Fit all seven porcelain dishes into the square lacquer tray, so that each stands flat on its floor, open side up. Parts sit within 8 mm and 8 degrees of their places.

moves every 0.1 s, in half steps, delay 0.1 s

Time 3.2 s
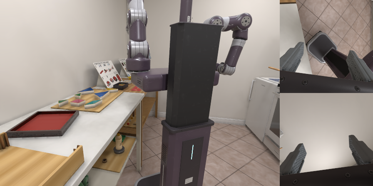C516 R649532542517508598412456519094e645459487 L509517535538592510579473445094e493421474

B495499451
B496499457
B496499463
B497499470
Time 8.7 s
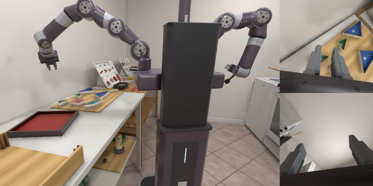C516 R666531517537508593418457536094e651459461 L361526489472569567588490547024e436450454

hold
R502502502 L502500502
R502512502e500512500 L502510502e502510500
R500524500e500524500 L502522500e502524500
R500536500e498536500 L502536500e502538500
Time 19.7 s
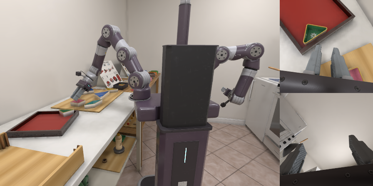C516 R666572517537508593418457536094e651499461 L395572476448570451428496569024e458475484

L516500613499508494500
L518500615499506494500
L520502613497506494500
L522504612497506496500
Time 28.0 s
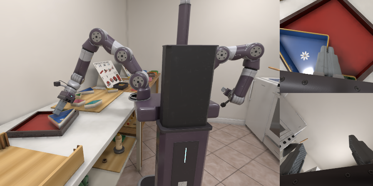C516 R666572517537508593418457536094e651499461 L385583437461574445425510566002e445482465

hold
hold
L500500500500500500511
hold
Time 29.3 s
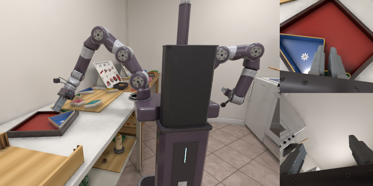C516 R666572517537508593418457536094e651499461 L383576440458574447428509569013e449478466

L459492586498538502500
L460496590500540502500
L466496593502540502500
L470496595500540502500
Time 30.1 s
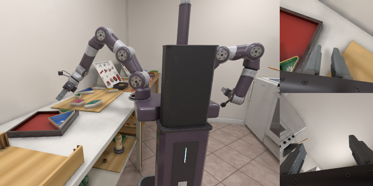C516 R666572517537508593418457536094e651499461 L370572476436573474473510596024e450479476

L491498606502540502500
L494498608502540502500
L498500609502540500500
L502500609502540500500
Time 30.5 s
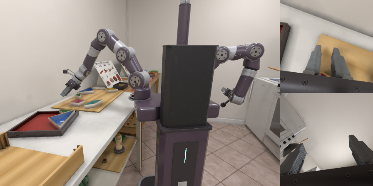C516 R666572517537508593418457536094e651499461 L368572498431572494501510600024e451480482

L506500610502540502500
L512500610502542502500
L518502611502542500500
L522502612502540500500
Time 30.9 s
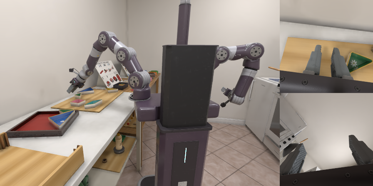C516 R666572517537508593418457536094e651499461 L369572520431571513529510595024e452483487

L526502612502540500500
L532502613502540500500
L536502611502542500500
L543502610502542500500
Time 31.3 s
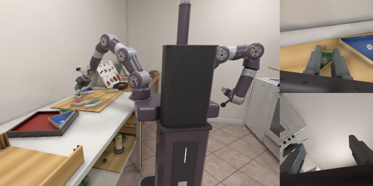C516 R666572517537508593418457536094e651499461 L375573543437571532554510583024e453486494

L547502611504540500500
L551502609504540500500
L552504599502538500500
L548502585502532500500
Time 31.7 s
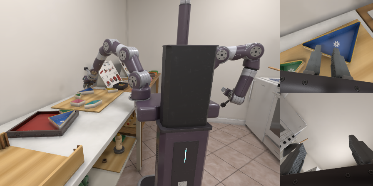C516 R666572517537508593418457536094e651499461 L384574566448570550575510565024e455493499

L536502563502524500500
L523500539502516500500
L510500517
hold
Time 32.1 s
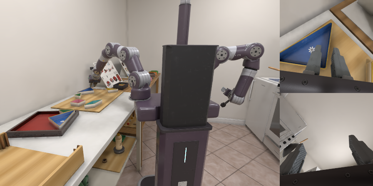C516 R666572517537508593418457536094e651499461 L392575579458569558586510551024e457498503

L500498500
hold
L500500500
L498508504
L493518509
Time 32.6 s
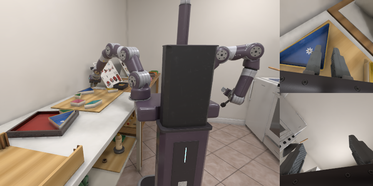C516 R666572517537508593418457536094e651499461 L393575580458569559586510550024e457498503

L488530519
L485540524
L487538521
L492526513
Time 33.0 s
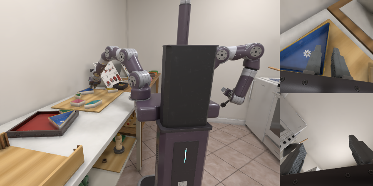C516 R666572517536508593418457536094e651499461 L390581584458569559586510550024e454504507

L497510506502500500500
hold
hold
L500498500500500500475
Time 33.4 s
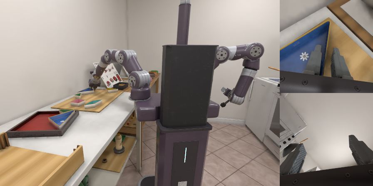C516 R666572517537508593418457536094e651499461 L389585585458569559586509550024e453508508

hold
hold
hold
L500498498
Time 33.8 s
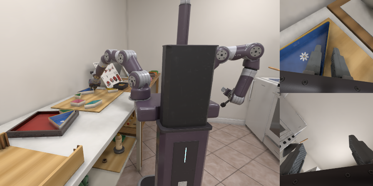C516 R666572517537508593418457536094e651499461 L389585586458569559586509550024e453508508

hold
L500496498
L500486498
L500470498
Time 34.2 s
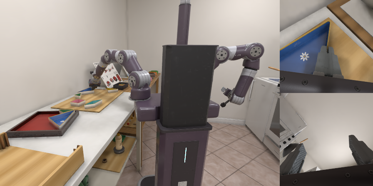C516 R666572517537508593418457536094e651499461 L389585586459569559586509550002e453508508

L500444498
L499424490500498500500
L495424461500488500500
L491438430500478502500
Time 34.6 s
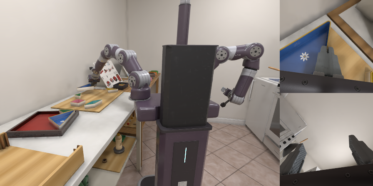C516 R666572517537508593418457536094e651499461 L389573584458569559585509551002e454499507

L487462414500472502500
L487484410500472500500
L486500405498470500500
L485502393498466500500
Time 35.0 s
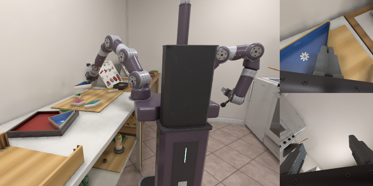C516 R666572517537508593418457536094e651499461 L387567568448569550574508566002e457487501

L485502381498462500500
L483502375498460500500
L483502375498460502500
L483502377498460502500
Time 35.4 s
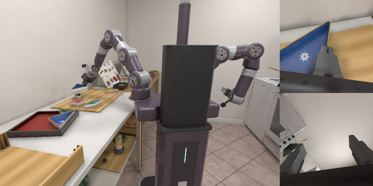C516 R666572517537508593418457536094e651499461 L383567544437569534554508584002e458479493

L485504377498460500500
L485504377498460500500
L485504379498460500500
L485502379498460500500
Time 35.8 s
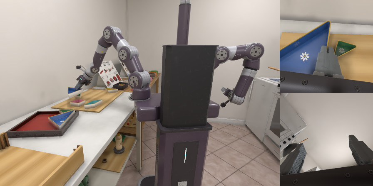C516 R666572517537508593418457536094e651499461 L380567520430569516529508595002e459476486

L487504379498462500500
L487504379498462502500
L487506379498460502500
L487504379498460500500
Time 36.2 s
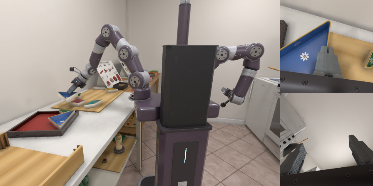C516 R666572517537508593418457536094e651499461 L376568495428569497503508600002e458474480

L487504379496460500500
L487506379498460500500
L487506379498460500500
L487506381498460500500
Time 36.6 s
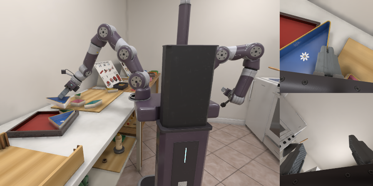C516 R666572517536508593418457536094e651499461 L373570470432570477475508597002e455475473

L487506381498460500500
L489508382498462502500
L488508384498462502500
L490508384496462500500
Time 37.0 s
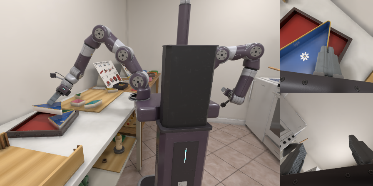C516 R666572517536508593418457536094e651499461 L370572446441570459450508586002e449478466

L490506388498462500500
L491506398498466500500
L493504414498472500500
L495502441498480500500
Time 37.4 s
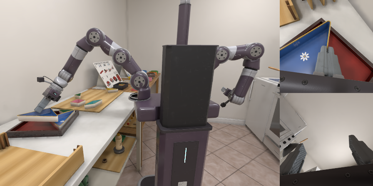C516 R666572517536508593417457536094e651499461 L368574424453570446430509571002e443482458

L498500466498488500500
hold
L502496498
hold
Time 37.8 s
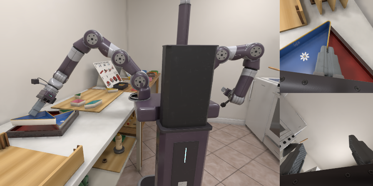C516 R666572517537508593418457536094e651499461 L367574417457570442425509566002e441485455

hold
L502504500498498500500
L502510500
L502524500
L502534500
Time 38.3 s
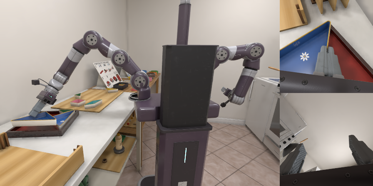C516 R666572517537508593418457536094e651499461 L367577417458569441425509565002e439487455

L502536502
L502530502
L502522502
L502512502
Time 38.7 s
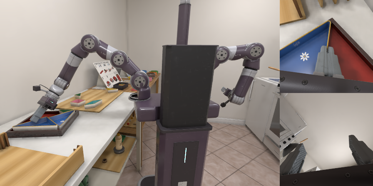C516 R666572517537508593418457536094e651499461 L368584417458569441425510565002e437490455

L502504502
hold
hold
L502500500500500498511
hold
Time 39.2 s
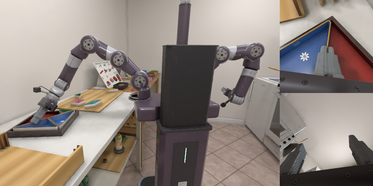C516 R666572517537508593418457536094e651499461 L367585417458569441425509565002e436491455

hold
hold
L500492502
L500482502
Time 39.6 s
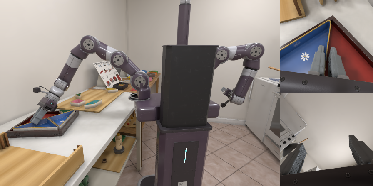C516 R666572517537508593418457536094e651499461 L368584417458570442425510565013e436491455

L501462508500502502500
L502442518500508502500
L505442541502516500511
L508464567506526499500
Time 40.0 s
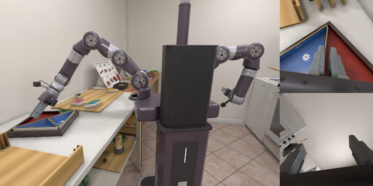C516 R666572517537508593418457536094e651499461 L368576420455569443427509568016e440487455

L509486586510534497500
L511496590511538495500
L515496587511536493500
L520498585513536492500
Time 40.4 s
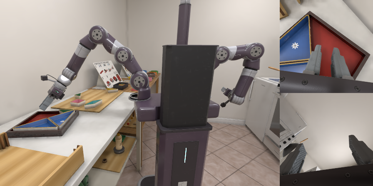C516 R666572517537508593418457536094e651499461 L370573437445573459446506584024e447479459

L522498583513536490500
L522500579512536487500
L524502578512536487500
L526502578511536489500
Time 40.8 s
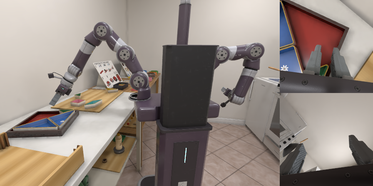C516 R666572517537508593418457536094e651499461 L374572453443580479469502595024e452475462

L529504574509536489500
L530506568507534491500
L530506564507532493500
L534506565507534495500
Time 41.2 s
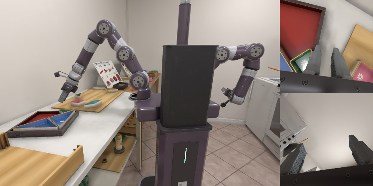C516 R666572517537508593418457536094e651499461 L381573469446584499495498600024e456471465

L538508565508534497500
L532506552508528501500e509496505
L522504533505518507500
L515504522505512511500
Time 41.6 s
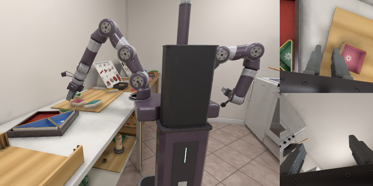C516 R666572517537508593418457536094e651499461 L386574479448585512513494599024e458470466

L516504518503512510500
L516504520503512510500
L519504529504514513500
L524504533508518515500
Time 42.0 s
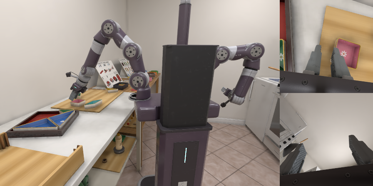C516 R666572517537508593418457536094e651499461 L390574483442580518522493597024e462471466

L525502527506516513500
L518500518505512507500
L509500511
L501500504502502500500
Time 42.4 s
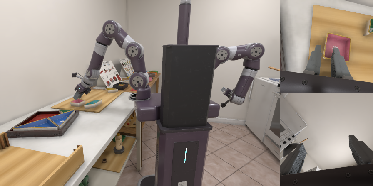C516 R666572517537508593418457536094e651499461 L394575488439574528532491594024e463472466

L500502502
hold
hold
L496504501
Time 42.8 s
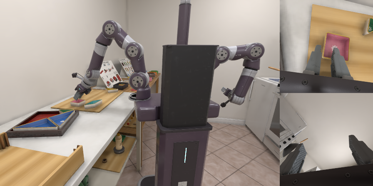C516 R666572517537508593418457536094e651499461 L394575488439574528532491594024e463472466

L489510505
L479522507
L470530510
L466536512
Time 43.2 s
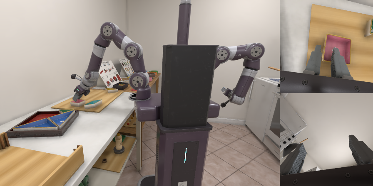C516 R666572517536508593418457536094e651499461 L391578489439574528532491594024e460474466

L468534512
L477524509
L485514504
L494506501
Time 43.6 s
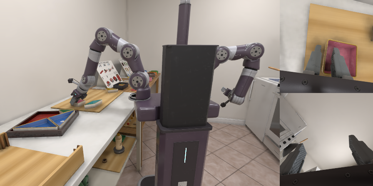C516 R666572517536508593418457536094e651499461 L385585491439574528532491594024e452481469

L498502502
hold
L500498500500500500475
hold
